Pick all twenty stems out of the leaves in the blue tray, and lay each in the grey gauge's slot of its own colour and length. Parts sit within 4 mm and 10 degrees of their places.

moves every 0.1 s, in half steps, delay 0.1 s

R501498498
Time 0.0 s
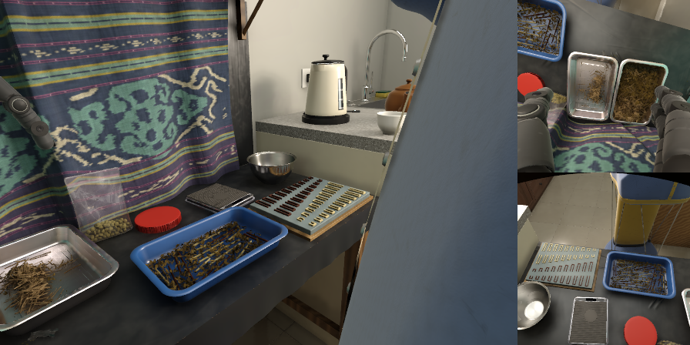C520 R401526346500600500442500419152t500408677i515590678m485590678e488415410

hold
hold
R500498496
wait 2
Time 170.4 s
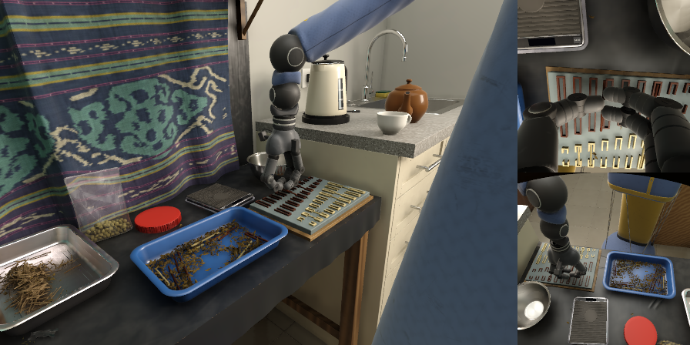C520 R514586448495600504571500570000t500489659i515508660m485508660e612448455

R508518499
R504510495
R502502494
R502498494
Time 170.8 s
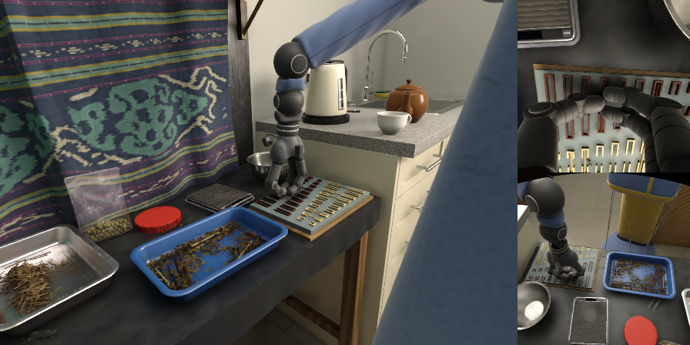C520 R516590448495600504571500570000t500489659i515508660m485508660e614451456

hold
hold
hold
hold
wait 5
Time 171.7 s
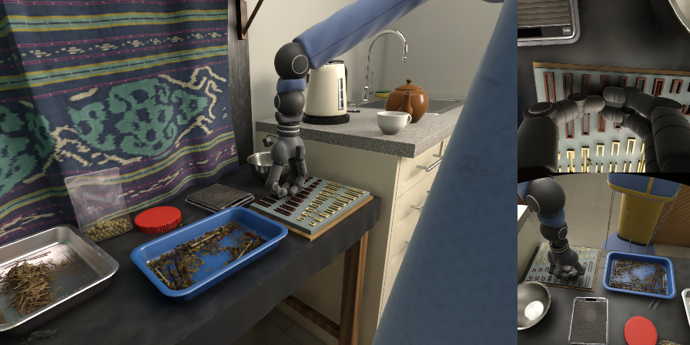C520 R517590448495600504571500570000t500489659i515508660m485508660e614451456

hold
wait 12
Ri500499499
Rt500501500i500499500m500499500
Rt500499500i500501500m500501500
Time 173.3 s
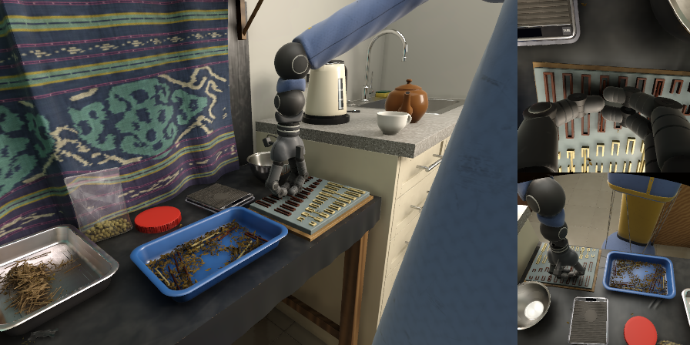C520 R516590448495600504571500570000t500489659i515508660m485508660e614451456

Rt500498500i500502500m500502500
Rt500496500i500504500m500504500
Rt500498500
Rt500499500
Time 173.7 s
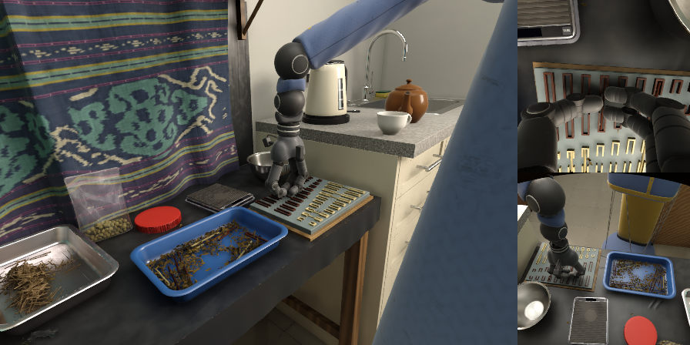C520 R516590448495600504571500570002t500487659i515511660m485511660e614451456

hold
hold
hold
hold
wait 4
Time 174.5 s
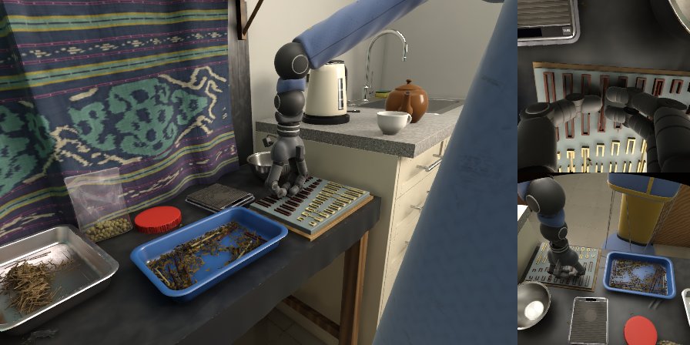C520 R516590448495600504571500570004t500486659i515512660m485512661e614451456

hold
hold
hold
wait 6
R498480493500498500500
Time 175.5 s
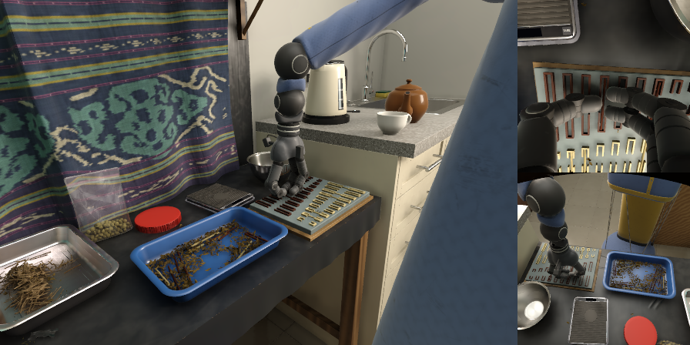C520 R516590448495600504571500570004t500486659i515512660m485512661e614451456

R492464484500496500500
R477462451502492501500e479476491
R460472415503486502500e455478490
R446478391505482504500e436482491
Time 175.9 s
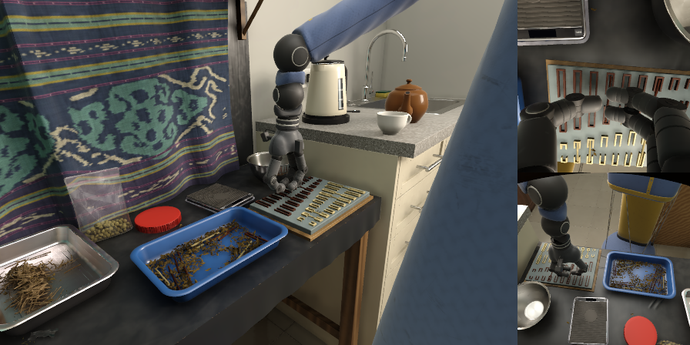C520 R514585443494600504569501573004t500486659i515512660m485512661e613447455

R440480382505480504500e423486488
R441486377503480505500e417494486
R441494377502480507500e414500483
R441502377502478507500e408504481
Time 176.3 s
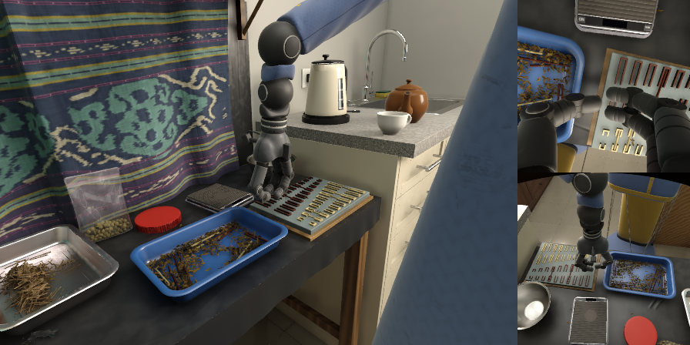C520 R502582420491599507558500581004t500486659i515512660m485512661e596443451

R440508379502478507500e402506476
R445512386503480505500e403516477
R452512396502482504500e412518476
R464510423499488504500e438516482
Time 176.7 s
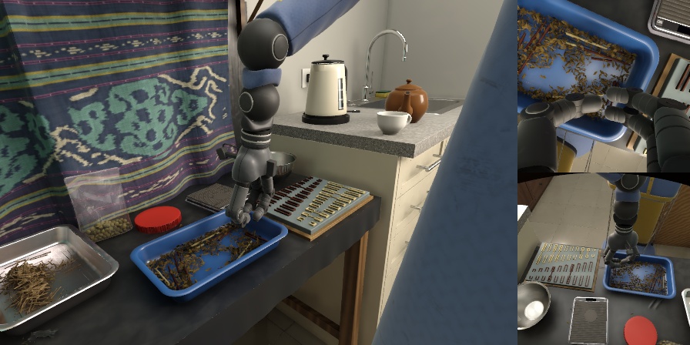C520 R490583395486599508545499589004t500486659i515512660m485512661e574443446

R476506450499492504500
R489502476
hold
hold
